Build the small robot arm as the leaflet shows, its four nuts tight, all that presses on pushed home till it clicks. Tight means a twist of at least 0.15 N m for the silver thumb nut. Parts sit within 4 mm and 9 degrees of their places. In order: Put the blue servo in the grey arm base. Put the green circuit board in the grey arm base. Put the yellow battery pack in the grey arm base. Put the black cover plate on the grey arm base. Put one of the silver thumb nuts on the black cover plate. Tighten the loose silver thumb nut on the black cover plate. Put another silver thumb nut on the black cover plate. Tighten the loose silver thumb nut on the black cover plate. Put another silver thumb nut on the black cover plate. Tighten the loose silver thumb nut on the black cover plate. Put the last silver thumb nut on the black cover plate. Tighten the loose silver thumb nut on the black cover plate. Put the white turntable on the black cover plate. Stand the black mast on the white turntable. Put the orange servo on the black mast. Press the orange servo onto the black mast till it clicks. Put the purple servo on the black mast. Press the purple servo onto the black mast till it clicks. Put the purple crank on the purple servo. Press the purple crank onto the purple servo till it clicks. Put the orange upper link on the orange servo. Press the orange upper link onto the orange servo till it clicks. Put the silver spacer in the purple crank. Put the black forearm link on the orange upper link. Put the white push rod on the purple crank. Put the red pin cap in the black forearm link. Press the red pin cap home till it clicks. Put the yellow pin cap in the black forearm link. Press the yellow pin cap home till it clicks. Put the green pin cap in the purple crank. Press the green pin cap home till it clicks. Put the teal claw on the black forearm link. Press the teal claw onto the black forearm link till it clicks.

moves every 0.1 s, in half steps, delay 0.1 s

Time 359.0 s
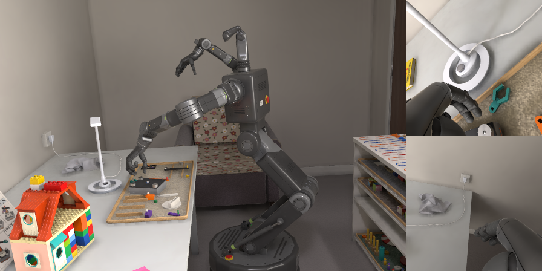C515 R467561867489591460404500528096t515488623i521606624m504606625r487607622l472604602e556562903 L411660703516599497598484492034t515478624i524429626m506429625r490459565l478461559e480580651

hold
L504502498
L508506497
L508510497
L506512500
L501514501
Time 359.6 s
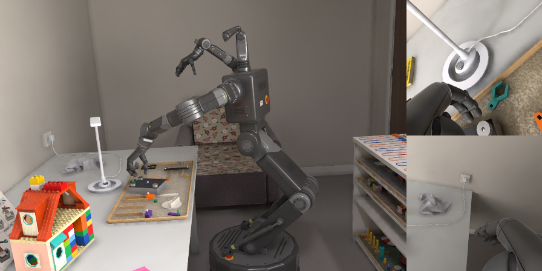C515 R467561867489591460404500528096t515488623i521606624m504606625r487607622l472604602e556562903 L412662702516599497598484492034t515478624i524429626m506429625r490459566l478461560e481580651

L501516501
L500516500
L500514500
hold
hold
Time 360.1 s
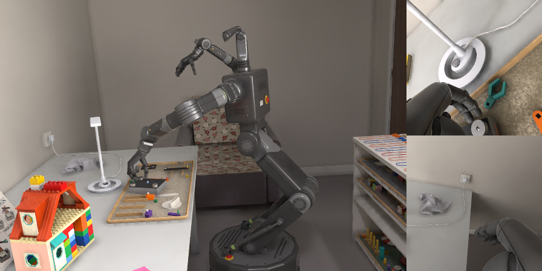C515 R467561867489591460404500528096t515488623i521606624m504606625r487607622l472604602e556562903 L412666702516599497598483492034t515478624i524429626m506429625r490459566l478461560e480581651

L501498501
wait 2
L503498500502498510500
L503498500502498518500
L504498498503498523500
L506498500505498521500
